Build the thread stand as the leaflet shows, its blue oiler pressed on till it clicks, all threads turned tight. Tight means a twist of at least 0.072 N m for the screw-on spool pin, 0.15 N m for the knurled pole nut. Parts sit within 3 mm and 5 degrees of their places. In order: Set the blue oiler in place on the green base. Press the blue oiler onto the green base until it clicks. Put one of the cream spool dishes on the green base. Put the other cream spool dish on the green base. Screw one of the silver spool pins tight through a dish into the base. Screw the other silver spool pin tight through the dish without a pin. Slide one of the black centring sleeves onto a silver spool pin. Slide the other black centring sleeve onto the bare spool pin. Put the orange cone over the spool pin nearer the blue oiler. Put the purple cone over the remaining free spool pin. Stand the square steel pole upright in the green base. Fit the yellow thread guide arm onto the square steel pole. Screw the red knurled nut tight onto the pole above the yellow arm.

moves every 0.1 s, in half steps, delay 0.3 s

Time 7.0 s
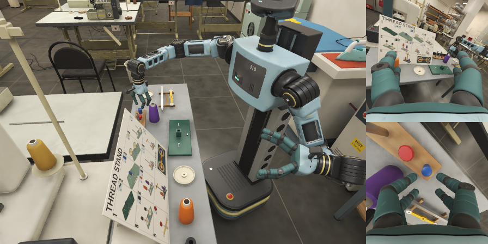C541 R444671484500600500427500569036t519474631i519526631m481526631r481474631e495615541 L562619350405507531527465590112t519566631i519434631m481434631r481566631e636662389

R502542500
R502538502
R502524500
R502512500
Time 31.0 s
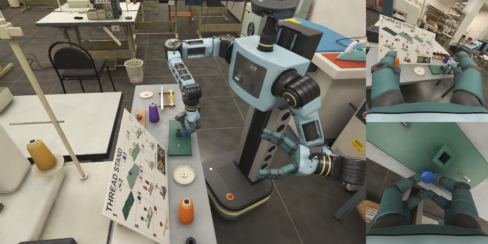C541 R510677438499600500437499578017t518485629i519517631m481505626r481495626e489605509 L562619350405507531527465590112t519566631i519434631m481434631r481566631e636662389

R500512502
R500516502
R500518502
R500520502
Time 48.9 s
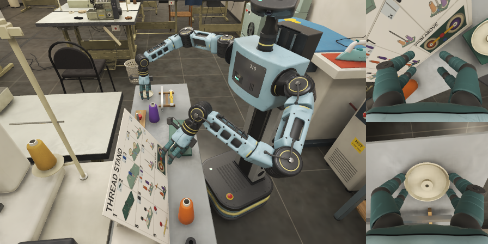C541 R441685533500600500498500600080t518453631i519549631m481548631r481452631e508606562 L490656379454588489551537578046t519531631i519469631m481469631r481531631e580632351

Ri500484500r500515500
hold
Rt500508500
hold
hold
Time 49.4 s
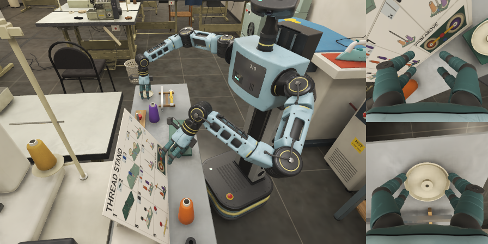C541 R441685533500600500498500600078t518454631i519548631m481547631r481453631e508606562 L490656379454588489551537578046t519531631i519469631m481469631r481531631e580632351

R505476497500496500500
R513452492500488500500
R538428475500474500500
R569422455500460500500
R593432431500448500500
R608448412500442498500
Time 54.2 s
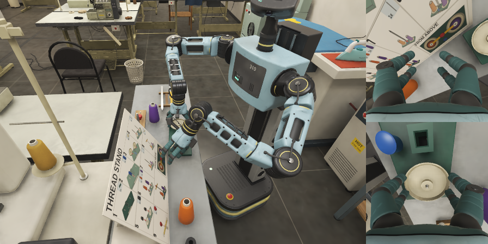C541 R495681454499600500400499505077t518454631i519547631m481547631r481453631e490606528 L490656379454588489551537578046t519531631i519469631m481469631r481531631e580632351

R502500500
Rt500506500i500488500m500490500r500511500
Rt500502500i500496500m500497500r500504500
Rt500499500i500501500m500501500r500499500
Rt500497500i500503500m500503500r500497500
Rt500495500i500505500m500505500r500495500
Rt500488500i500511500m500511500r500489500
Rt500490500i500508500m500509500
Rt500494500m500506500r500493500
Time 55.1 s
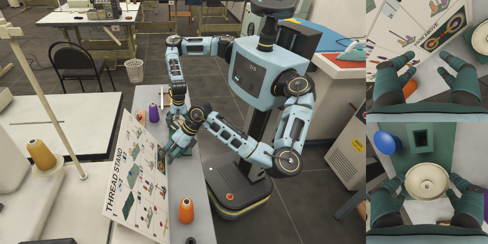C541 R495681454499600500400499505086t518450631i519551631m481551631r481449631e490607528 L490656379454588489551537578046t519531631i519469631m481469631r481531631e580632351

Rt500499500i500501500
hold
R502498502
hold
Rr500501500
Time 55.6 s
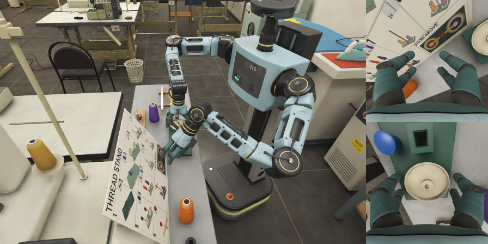C541 R495681454499600500400499505100t518442631i519558631m481558631r481440631e490607528 L490656379454588489551537578046t519531631i519469631m481469631r481531631e580632351

Rr500502500
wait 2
R502484500t500512500i500489500m500489500r500510500
R502468500500498500500r500511500
R501448496500492500500t500511500i500489500m500489500r500511500
R499432492500486500500t500511500i500489500m500490500r500510500
R489422494500480500500t500511500i500489500m500490500r500511500e500464500 Le498502502
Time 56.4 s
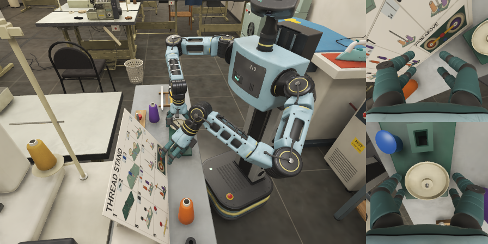C541 R495678454499600500400499505082t518452631i519550631m481550632r481450632e490606528 L490656379454588489551537578046t519531631i519469631m481469631r481531631e580632351

R478416501500474500500t500511500i500489500m500489500r500511500e503460508
R462418509500472500500t500511500i500489500m500489500r500511500 Le498496498
R452424513500470498500t500512500i500488500m500489500r500511500 L502498502
R439432517502468498500t500512500i500488500m500488500r500512500
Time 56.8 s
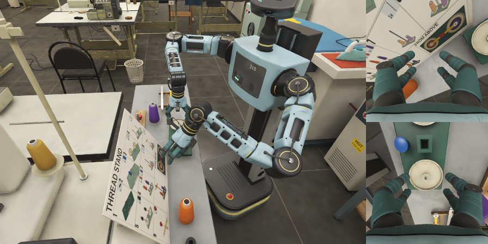C541 R493666453499600500400499494061t519463631i519539631m481540632r481460632e490600529 L490656379454588489551537578046t519531631i519469631m481469631r481531631e580632351

R430442520502468500500t500506500i500488500m500487500r500513500
R425450517500468500500t500506499i500494499m500494499r500506499
R421458517500468500500i500494499m500494499r500506499
R417466512500466502500t500505499i500495498m500495498r500505498
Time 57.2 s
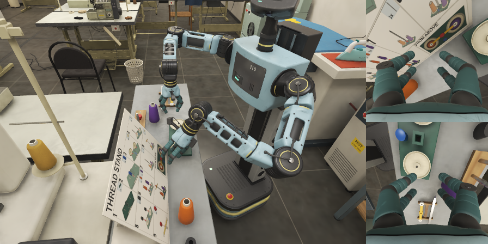C541 R483654456500600500403500475035t519476631i519527632m481527632r481473632e491595532 L490656379454588489551537578046t519531631i519469631m481469631r481531631e580631351

R414474510500466502500t500501500i500498500m500497500r500503500
R412482508500468502500t500503500i500495499m500495499r500505499
R409488503500468502500t500499501i500501501m500501501r500499501
R409496501502468502500i500501501m500500501r500499501
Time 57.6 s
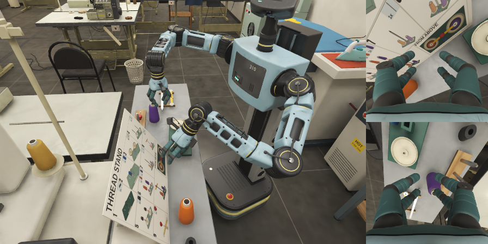C541 R466647458500600500411500454025t519480631i519521630m481521631r481479631e491594532 L490656379454588489551537578046t519531631i519469631m481469631r481531631e580631351

R409504497502468502500
R412516495500470502500t500499500
R416526492500472502500
R436540493500478502500e494514445
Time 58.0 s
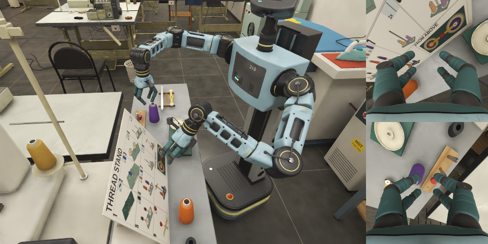C541 R452646459501600500420501440026t519479631i519521631m481521631r481479631e490595525 L490656379454588489551537578046t519531631i519469631m481469631r481531631e580631351

R459548492499484504500
R482544495
R494534499
R500518500500498502500
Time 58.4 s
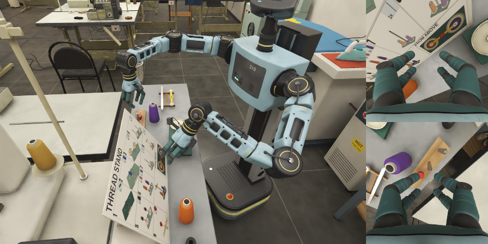C541 R440652457501600500430501429026t519479631i519521631m481521632r481479631e489597516 L490656379454588489551537578046t519531631i519469631m481469631r481531631e580631351

R502508500
hold
hold
hold
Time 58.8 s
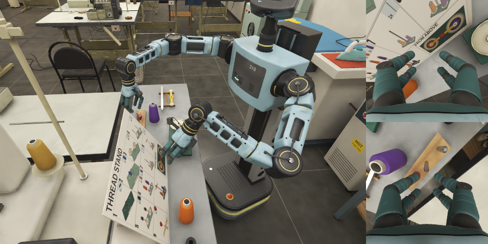C541 R438657457500600500431500427026t519479631i519521631m481521632r481479631e489599516 L490656379454588489551537578046t519531631i519469631m481469631r481531631e580631351

R506520501
R506542501502502500500
R506556501
R504554501500500500500
R504536501
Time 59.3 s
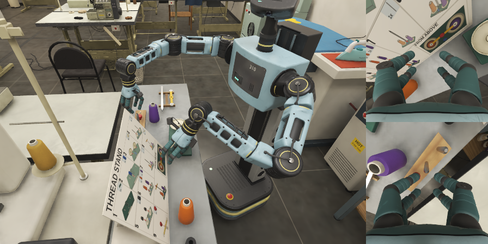C541 R439660457500600500431500428026t519479631i519521631m481521632r481479631e489600516 L490656379454588489551537578046t519531631i519469631m481469631r481531631e580631351

hold
hold
Rt500505500i500494500m500494500r500506500
hold
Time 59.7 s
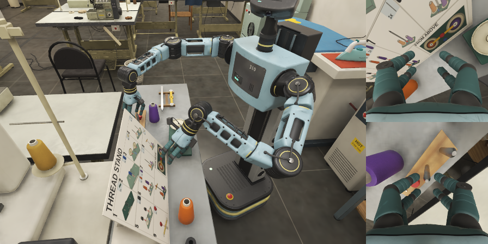C541 R439667457500600500431500428026t519479631i519521631m481521632r481479631e489604515 L490656379454588489551537578046t519531631i519469631m481469631r481531631e580631351

Rt500505500m500494500r500506500
Rt500506500i500494500m500494500r500506500
Rt500505500i500494500m500494500r500506500
Rt500505500i500494500m500494500r500506500
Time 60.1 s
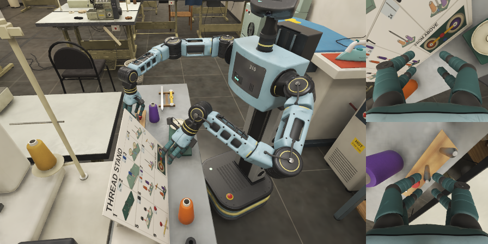C541 R439667457500600500431500428017t519483631i519516631m481516632r481484632e489604515 L490656379454588489551537578046t519531631i519469631m481469631r481531631e580631351

Rt500501500i500499500m500494500r500506500
Rm500494499r500506499
Rt500503499i500496499m500498499r500502499
Rt500508497i500488495m500493496r500507496
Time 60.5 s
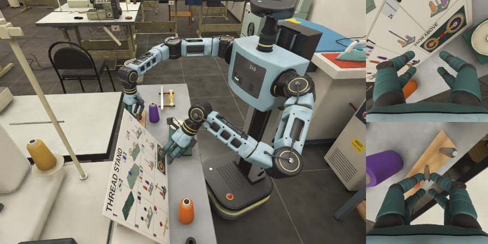C541 R439667457500600500431500428010t518487632i519513632m481509632r481490632e489604515 L490656379454588489551537578046t519531631i519469631m481469631r481531631e580631351

Rt500512495i500481492m500486493r500514493
Rt500514493i500478489m500482490r500518490
Rt500514494
Rr500516491
hold
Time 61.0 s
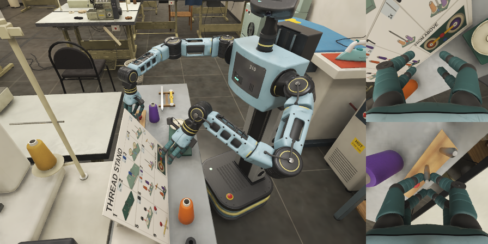C541 R439667457500600500431500428008t519488631i519512632m481505630r481494630e489604515 L490656379454588489551537578046t519531631i519469631m481469631r481531631e580631351

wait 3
R502480500500498500500
R506460501500492500500
R520450499500472500500
R539452497500450500500e500474516
R553458496500434500500
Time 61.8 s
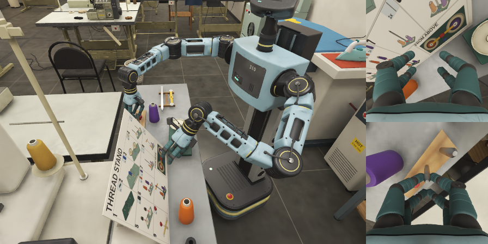C541 R439666457500600500431500427007t518489631i519512632m481505630r481494630e489603516 L490656379454588489551537578046t519531631i519469631m481469631r481531631e580631351

R561464495500424500500
R566470493500420500500
R566474493500420498500
R564476493500420498500
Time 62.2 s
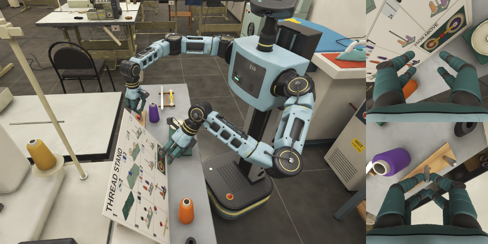C541 R446658456500600500456500410007t519489631i519512632m481505630r481494630e489599521 L490656379454588489551537578046t519531631i519469631m481469631r481531631e580631351

R562478493500420498500e502492512
R561480495500420498500e503488510
R561482495500420498500
R559482494500420498500
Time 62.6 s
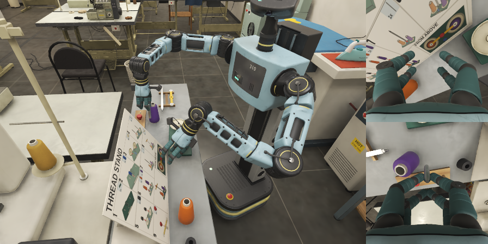C541 R458653455499600500510500400007t519489631i519512632m481505630r481494630e489597525 L490656379454588489551537578046t519531631i519469631m481469631r481531631e580631351

R559482494500420500500
R559484494500420500500
R559486494500420500500
R559486494500420498500e500496500
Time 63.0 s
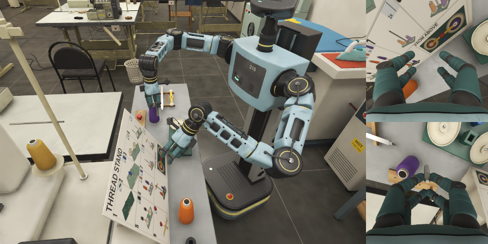C541 R468650453499600500555500417007t519489631i519512632m481505630r481494630e490596527 L490656379454588489551537578046t519531631i519469631m481469631r481531631e580631351

R559488494500420498500e500492498
R561488495500420498500e500492498
R561492495500420498500e500496500
R564496493500420500500
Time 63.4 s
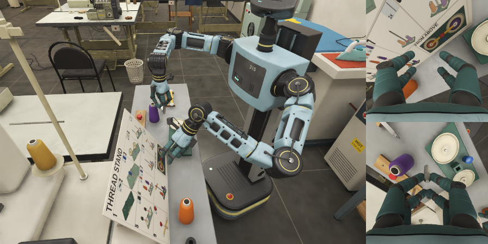C541 R477648452499600500585501448007t519489631i519512632m481505630r481494630e490595528 L490656379454588489551537578046t519531631i519469631m481469631r481531631e580631351

R564502493500420500500
R564516493500420498500
R557530494500420498500
R545546496500424498500
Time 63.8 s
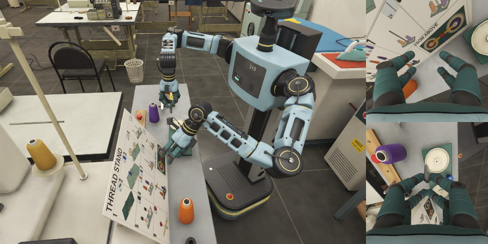C541 R488647451499600500600501494007t519489631i519512632m481505630r481494630e490595527 L490656379454588489551537578046t519531631i519469631m481469631r481531631e580631351

R531554498500432500500e497524492
R516554500498450500500e499522496
R508546501498470500500e500514500
R504530503
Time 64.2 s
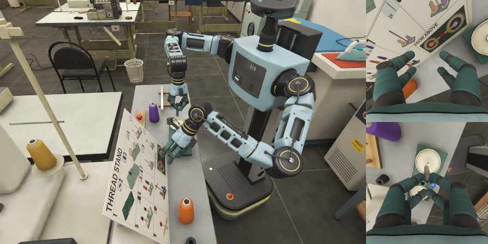C541 R497653450500600500591500541007t518489631i519512632m481505630r481494630e490599526 L490656379454588489551537578046t519531631i519469631m481469631r481531631e580631351

R502514502
R502502500500500500500
hold
hold
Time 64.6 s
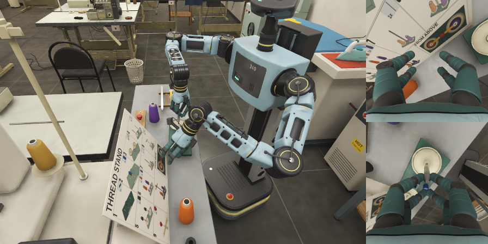C541 R498660450500600500582500557007t519489631i519512632m481505630r481494630e490601526 L490656379454588489551537578046t519531631i519469631m481469631r481531631e580631351

R500500502
R500502502502500498500
R498506502
R498508502502500498500
R500510502
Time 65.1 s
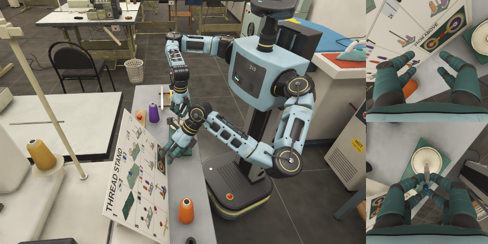C541 R498661450501600500582499557007t519489631i519512632m481505630r481494630e490601526 L490656379454588489551537578046t519531631i519469631m481469631r481531631e580631351

R502508502
R502508500
R502508500
R502508500
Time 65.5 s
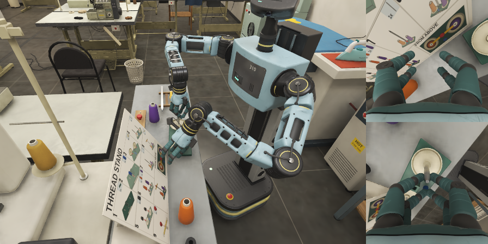C541 R497662450502600501582498557007t519489631i519512632m481505630r481494630e489602525 L490656379454588489551537578046t519531631i519469631m481469631r481531631e580631351

hold
R502498500
R500498502
hold
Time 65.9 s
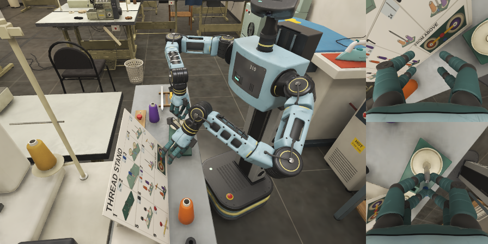C541 R498664450501600501582498557007t518489631i519512631m481505630r481494630e489602525 L490656379454588489551537578046t519531631i519469631m481469631r481531631e580631351

hold
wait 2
R494500499500546500500
R486500496500592500500
R480500497500626500500
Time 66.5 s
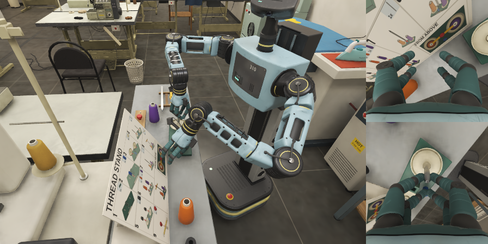C541 R498663450502600501582498557007t518489631i519512632m481505630r481494630e489602525 L490656379454588489551537578046t519531631i519469631m481469631r481531631e580631351

R480500501500636500500e499498504
R479500505500638500500t500512495i500478489
R480500509500638500500
R482500514500636500500
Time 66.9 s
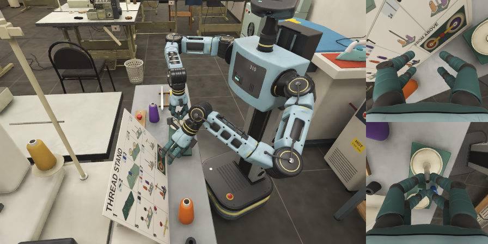C541 R495663449502600500600498507007t518489631i519512632m481505630r481494630e489603526 L490656379454588489551537578046t519531631i519469631m481469631r481531631e580631351

R485500518500636500500e503500519
R489500521500636500500e503496519
R493500521500638500500
R497500524500638500500
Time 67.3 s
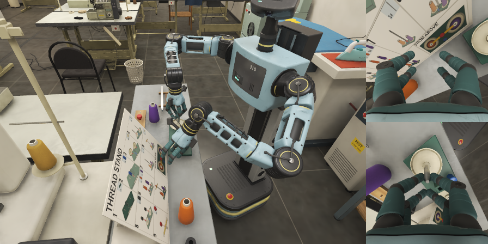C541 R492664451502600499572498430007t518489631i519512632m481505630r481494630e490603528 L490656379454588489551537578046t519531631i519469631m481469631r481531631e580631351

R503500525500638500500
R507500523502636500500
R511500520502636500500e502496514
R514500518500636500500
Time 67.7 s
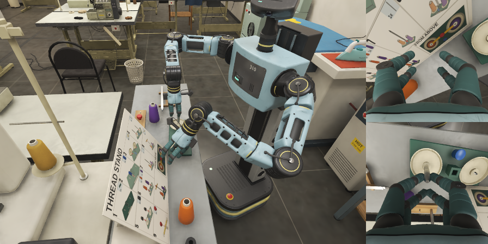C541 R490664454500600498496498400007t518489631i519512632m481505630r481494630e491603532 L490656379454588489551537578046t519531631i519469631m481469631r481531631e580631351

R518500515500638500500
R521500511500638500500
R521500507500638500500
R522500501500638500500e497500492
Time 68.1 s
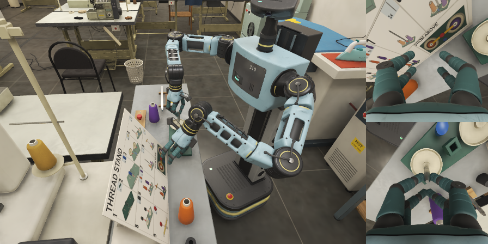C541 R492664458498600499424498435007t518489631i519512631m481505630r481494630e492603535 L490656379454588489551537578046t519531631i519469631m481469631r481531631e580631351

R523500497500638500500e495496489
R521500493500638500500
R520500491500630500500
R513500492500590500500
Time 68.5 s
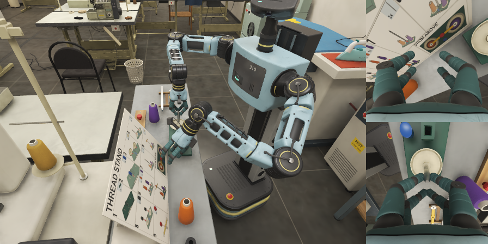C541 R496664458498600500403498524007t518488631i519512631m481505630r481494630e492603534 L490656379454588489551537578046t519531631i519469631m481469631r481531631e580632351

R507500497500546500500
hold
hold
hold
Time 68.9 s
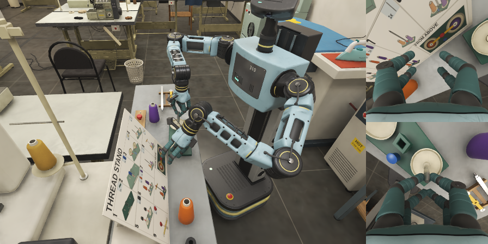C541 R499664457498600501432498573007t518489631i519512631m481505630r481494630e491604532 L490656379454588489551537578046t519531631i519469631m481469631r481531631e579632351

Rt500510496i500483492m500488494r500512494
Rt500503499i500494498m500496498r500504498
Rt500499500i500501500m500501500r500499500
Rt500497500i500503500m500503500r500497500
Rt500495500i500505500m500505500r500495500
Rt500493499i500507499m500510500r500491500
R502500500t500495500i500504500
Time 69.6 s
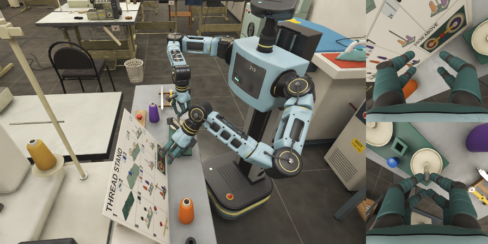C541 R499664457498600501434498575012t518486631i519514632m481507630r481492630e491604532 L490656379454588489551537578046t519531631i519469631m481469631r481531631e579632351

Rt500499500m500507501r500493501
R502500500500494500500
R495498505498454498500
R488498510499408496500m500501500
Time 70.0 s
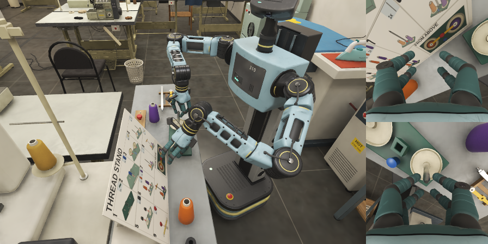C541 R499664457498600501434498575022t518480631i519519631m481516630r481484630e491604532 L490656379454588489551537578046t519531631i519469631m481469631r481531631e579632351

R482500512499376496500m500501500e504496515
R480500509498366498500e503492508
R479500503498362500500
R480498499498362500500
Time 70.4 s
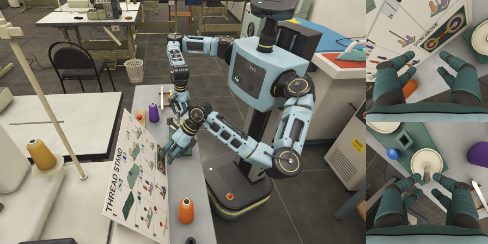C541 R496664458500600501405500530021t518482631i519519631m481517631r481482631e491604534 L490656379454588489551537578046t519531631i519469631m481469631r481531631e579632351

R481498493500360500500
R483498490500360500500e496496487
R486500486500360502500e494492483
R490500484498362502500
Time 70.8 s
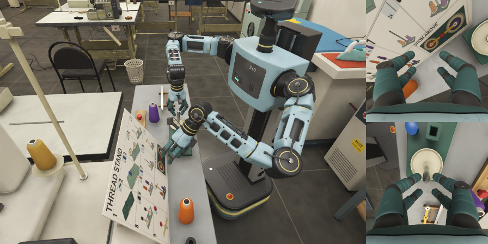C541 R493664458500600500414500449021t518482631i519519631m481518631r481482631e492604535 L490656379454588489551537578046t519531631i519469631m481469631r481531631e579632351

R493500481498362500500
R497498479500362500500
R501498478500362500500
R507500479500360502500e493494477
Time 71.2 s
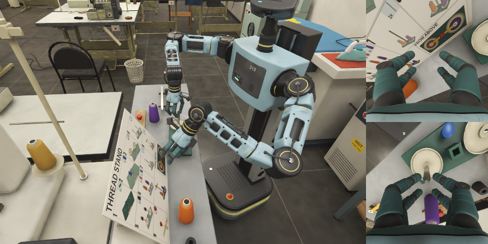C541 R491664455500600500471500404021t518482631i519519631m481518631r481482631e491603532 L490656379454588489551537578046t519531631i519469631m481469631r481531631e580632351

R511500481500360500500
R514498484500360500500
R518498486498362500500
R522498491498362500500e498498488
